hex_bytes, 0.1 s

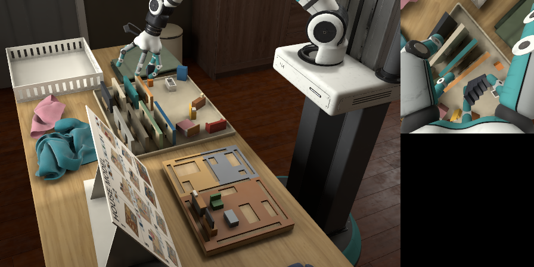R -205 742 1395, -35 93 -9, 90 36 25, 106, tips 0 -78 146, 119 -39 122, 32 42 146, -31 41 147, -35 -12 147. Base. Camera 867, 2 60 80, 100 -3 0

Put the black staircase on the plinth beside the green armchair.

7368197E57EE75567C596800800800800800800800800800800800800800800800800800800
